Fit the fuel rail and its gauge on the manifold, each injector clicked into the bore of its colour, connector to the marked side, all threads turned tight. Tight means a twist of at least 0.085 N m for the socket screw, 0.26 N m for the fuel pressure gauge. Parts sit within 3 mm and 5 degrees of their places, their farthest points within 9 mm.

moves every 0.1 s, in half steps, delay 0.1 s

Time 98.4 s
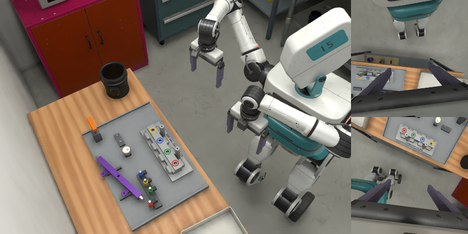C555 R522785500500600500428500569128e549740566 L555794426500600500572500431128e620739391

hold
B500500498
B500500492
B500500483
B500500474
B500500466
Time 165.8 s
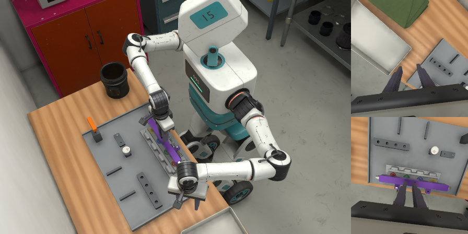C555 R473828454500600501447499585019e448757522 L501818372500600500403500524050e573765385

R403504540
R405508539
R407518538
R409526537501502502500
R409532537
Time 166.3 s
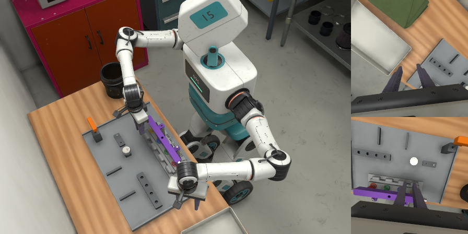C555 R446831465500600501447499585019e437761537 L501818372500600500403500524050e574765385

R410534536500500500500
R411536538e481524540
R413538537498500501500e484520534
R422548532
R436554524
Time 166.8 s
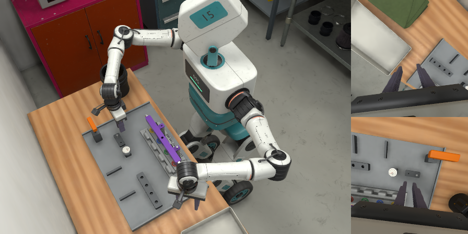C555 R422841475500600500448500585019e431768549 L501818372500600500403500524050e573765385

R462550514
R487538505
R498520501
hold
hold
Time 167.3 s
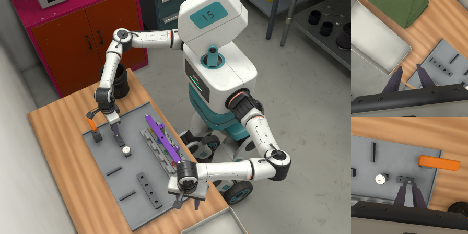C555 R415851478500600500448500585019e429775551 L501818372500600500403500524050e574765385

R501512502
R501524502
R501534502
R502536499
R502534499
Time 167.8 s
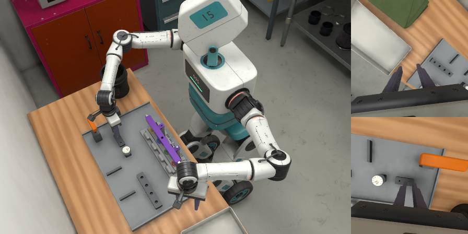C555 R415856478500600500448500585019e429777551 L501818372500600500403500524050e573765385

R500526500
R500514500
hold
R500500500
R500500500500500500497
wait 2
R500500500500500500496
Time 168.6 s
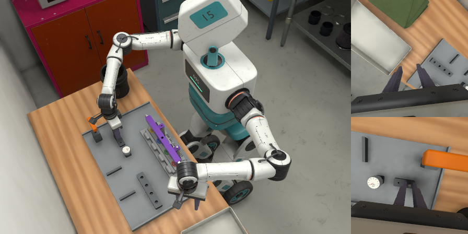C555 R415861478500600500448500585019e428780551 L501818372500600500403500524050e573765385

hold
R500500500500500500497
hold
R500500500500500500497
hold
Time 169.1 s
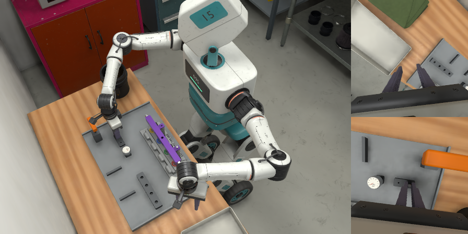C555 R415861478500600500448500585012e428780551 L501818372500600500403500524050e573765385

R500500500500500500497
hold
hold
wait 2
R500484500
R500462500
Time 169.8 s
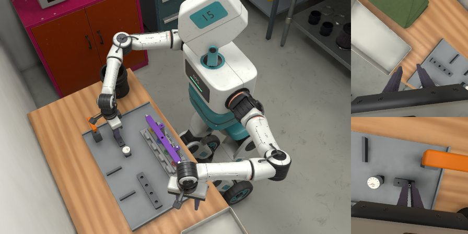C555 R415861478500600500448500585009e428780551 L501818372500600500403500524050e573765385

R500434500
R503412501
R510400501e510450506
R522402499e514446504
R547414499
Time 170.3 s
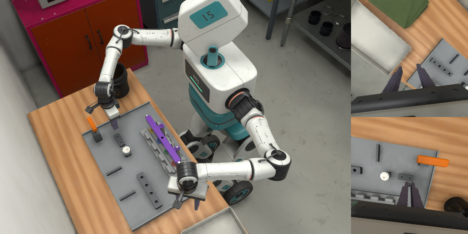C555 R417839478500600500448500585009e430771552 L501818372500600500403500524050e573765385

R571432500
R589458499
R599480497
R604492497
R605498499e511478487
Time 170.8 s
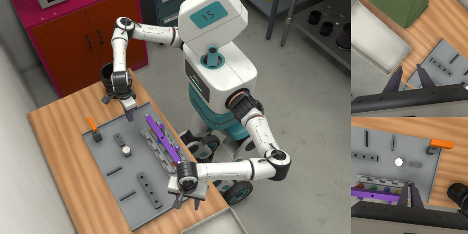C555 R439826478499600500448500585009e433761553 L501818372500600500403500524050e573765385

R605502499e514476481
R602504498e516480475
R595508498e514486472
R581510498e512490473
R552520499e505498481
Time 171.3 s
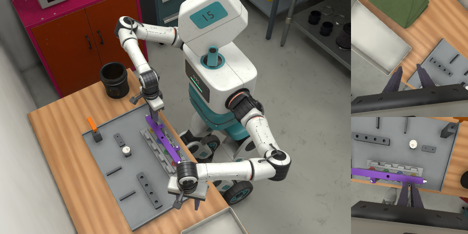C555 R466827477499600500448499585009e437755547 L501818372500600500403500524050e573765385

R521526500
R504518500
hold
R500502500
R500500500
R500500500
